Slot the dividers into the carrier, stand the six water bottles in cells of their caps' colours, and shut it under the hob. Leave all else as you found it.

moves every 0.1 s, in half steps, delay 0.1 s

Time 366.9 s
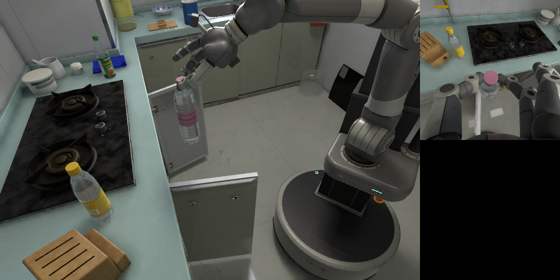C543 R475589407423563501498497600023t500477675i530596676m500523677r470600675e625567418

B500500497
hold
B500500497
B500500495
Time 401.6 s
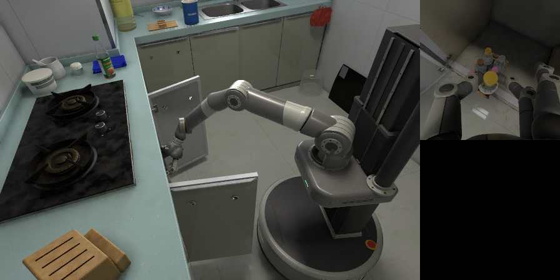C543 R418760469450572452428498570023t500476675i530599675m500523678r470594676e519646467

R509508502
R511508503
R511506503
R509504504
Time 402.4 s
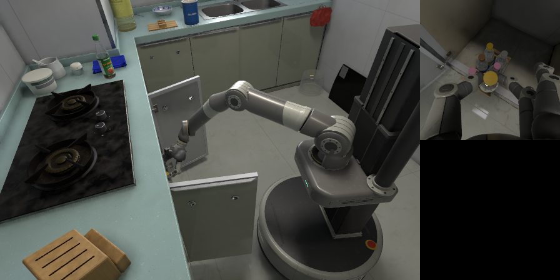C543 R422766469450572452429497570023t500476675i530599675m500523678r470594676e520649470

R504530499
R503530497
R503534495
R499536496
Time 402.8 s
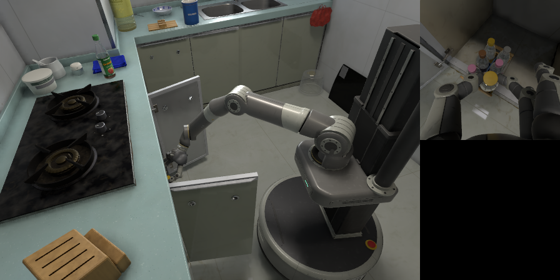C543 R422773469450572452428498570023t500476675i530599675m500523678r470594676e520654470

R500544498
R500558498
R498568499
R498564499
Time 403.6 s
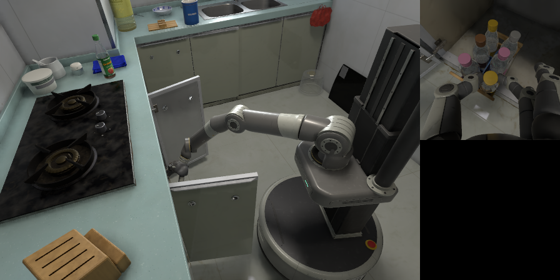C543 R421795468451572451428498570023t500476675i530599675m500523678r470594676e519678468

hold
hold
hold
R500502500t500512496m500480493
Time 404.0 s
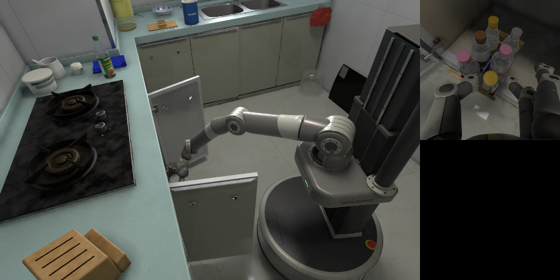C543 R421797468450572451428498570023t500476675i530599675m500523678r470594676e519680468

Rt500499500m500499500
Rt500499500m500501500
Rt500498500m500502500
Rt500497500m500503500
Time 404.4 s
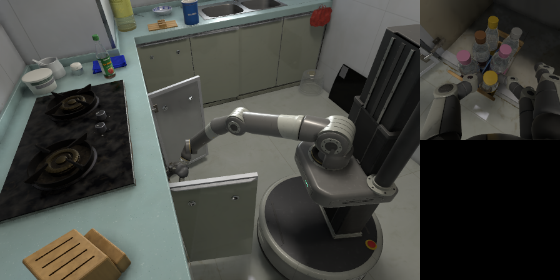C543 R421797468450572451429498570027t500474675i530599675m500525678r470594676e519680468

Rt500495500i500507496m500504500r500509496
Rt500495500i500514491m500504500r500519490
Ri500515491r500518490
Ri500514490r500516490
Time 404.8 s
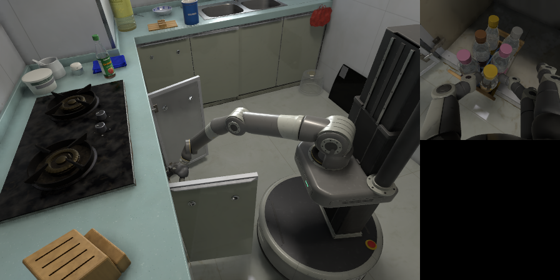C543 R421797468450572451428498570035t500470676i530605672m500529678r470603672e519680468

Ri500512490r500512491
R500490502i500509492r500510492
R503476503i500507494
R503462503r500504497
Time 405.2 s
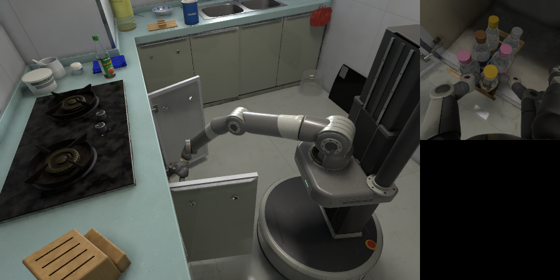C543 R421796468450572452429498570039t500468676i530622659m500530678r470622659e519677469

R505454503
R510448506t500491500m500508500e495444503
R518450508t500487500m500513500
R530440505501500498500t500493500m500507500
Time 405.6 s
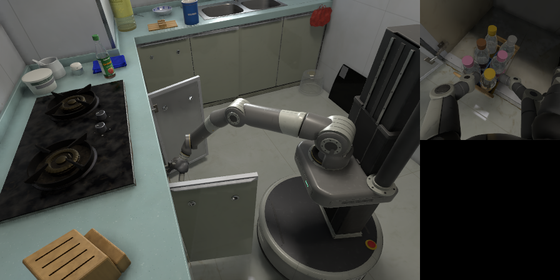C543 R423785469450572452429497570046t500464676i530625657m500534678r470625657e519664470

R543422506t500490500m500509500
R548402503503500495500
R551396498504500493500
R551390490506500492500
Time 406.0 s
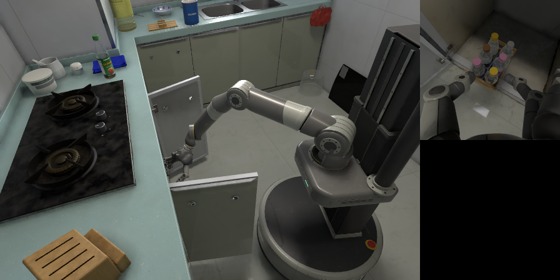C543 R431770470451574454429497571065t500455676i530625657m500543678r470625657e523645472

R550390484506500492500
R548390476506502492500
R545392473506502490500
R543390467504502491500
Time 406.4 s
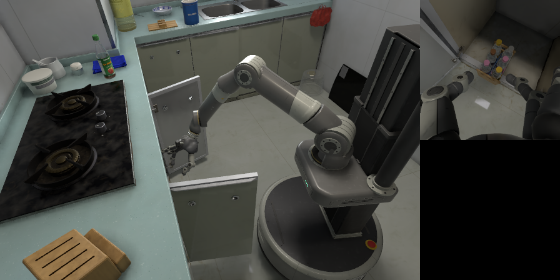C543 R442746467453578459431496572069t500453676i530625657m500545678r470625657e531616465

R542392461504504493500
R541394457504506493500
R538396452502506493500
R537398448501508496500
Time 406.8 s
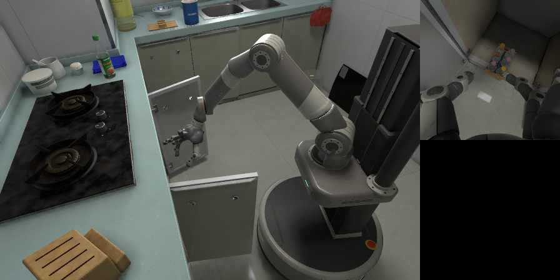C543 R452722459455582464434497575069t500453676i530625657m500545678r470625657e543594451

R536400444500510498500
R534400438498510500500
R532402435496510501500
R529402433497510503500
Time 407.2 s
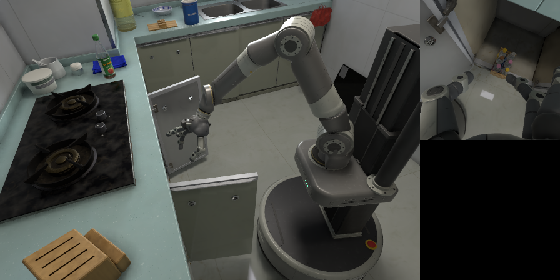C543 R460700447453582468440497580069t500453676i530625657m500545678r470625657e560578437

R525404432495510503500
R522404429493510506500
R516406428494508508500
R511406425494508510500
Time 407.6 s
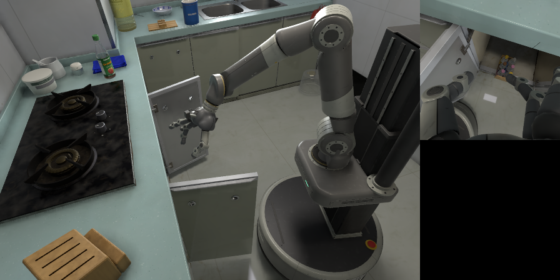C543 R467675430447579470448498585069t500453676i530625657m500545678r470625657e586568424

R506408422492506510500
R500414424492504510500
R493420430494502510500
R491434438494500510500
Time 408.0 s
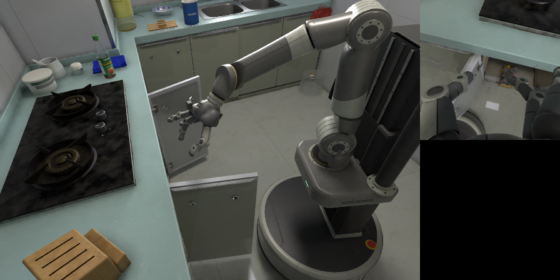C543 R468655413439573469453498588069t500453676i530625657m500545678r470625657e601567420

R492454457496500507500
R494472475497500505500
R497488488
hold
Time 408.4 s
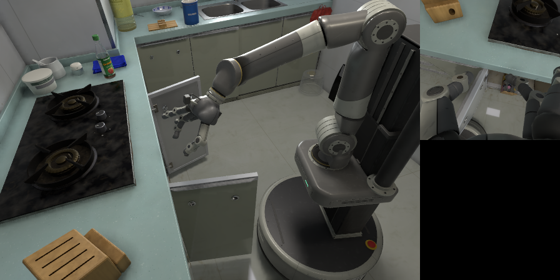C543 R466646404436569467453498588069t500453676i530625657m500545678r470625657e604567419

hold
hold
B499500498
B494500490
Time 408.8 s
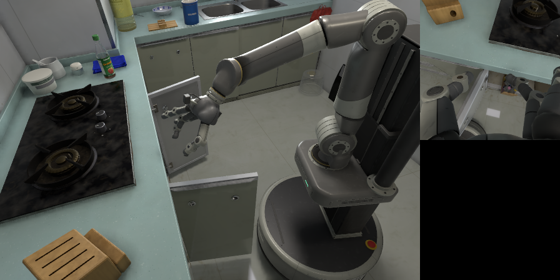C543 R466646404436569467453498588069t500453676i530625657m500545678r470625657e604567419

B487500479
R503498503 B481501469
B476501459
R500500502 B470501452
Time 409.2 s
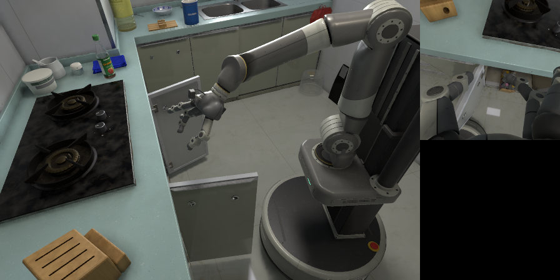C543 R471646414434569471458498591069t500453676i530625657m500545678r470625657e609567420

B465502444
R500498502 B462502436
B459503431
B456503427
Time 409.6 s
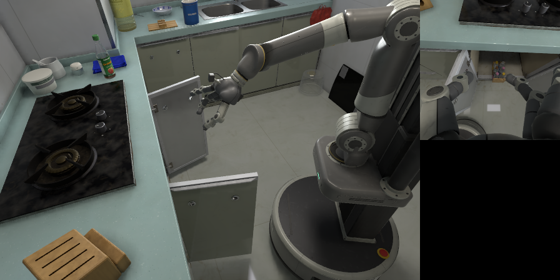C543 R487646440430569483475498597069t500453676i530625657m500545678r470625657e624567421

B455503426
B455503425
B456503425
B457503427
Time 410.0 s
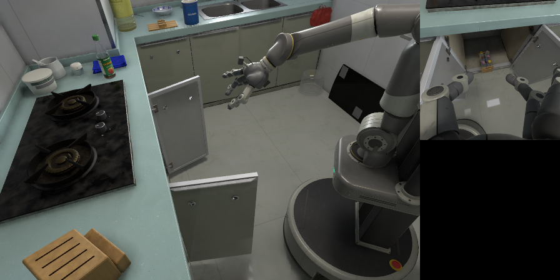C543 R515646469428569500498498600069t500453676i530625657m500545678r470625657e644567419

B459503431
B462503437
B466502445
B471502454
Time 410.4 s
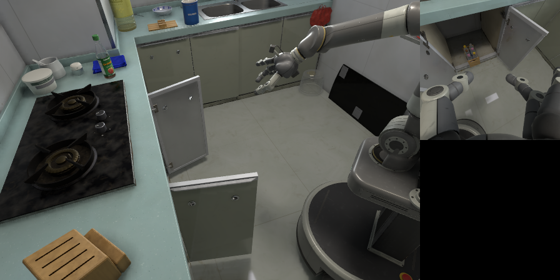C543 R547646489429569516520498598069t500453676i530625657m500545678r470625657e662567412

B477501461
R500502498 B483501471
R498502499 B489501480
B495501490
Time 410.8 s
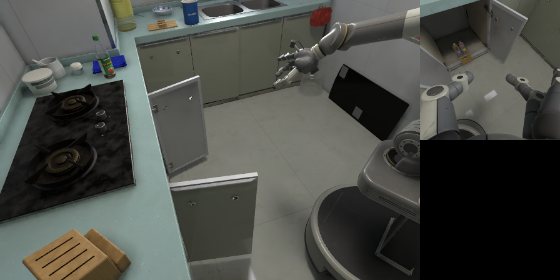C543 R566646497432569524532498595069t500453676i530625657m500545678r470625657e671567407

R498500499 B502501495
R498500499 B511501492
B520500485
B528500477
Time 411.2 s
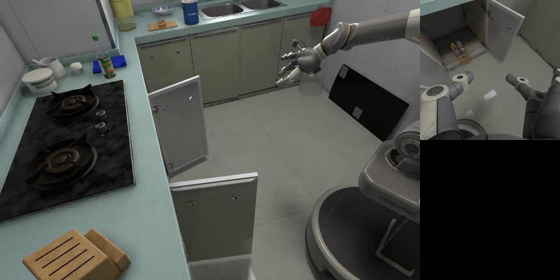C543 R566646500432569526534498594069t500453676i530625657m500545678r470625657e669567409

B535499472
R500500502 B542499468
B549499466
B555498463
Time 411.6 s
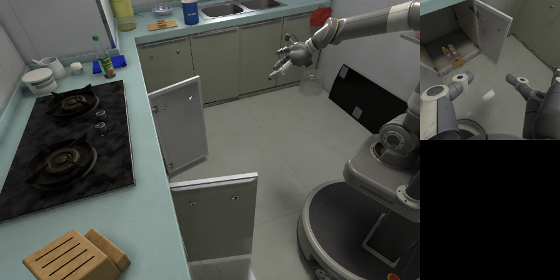C543 R563646521434569531541498591069t500453676i530625657m500545678r470625657e657567423

B560497459
B563497457
B566497458
B568497457
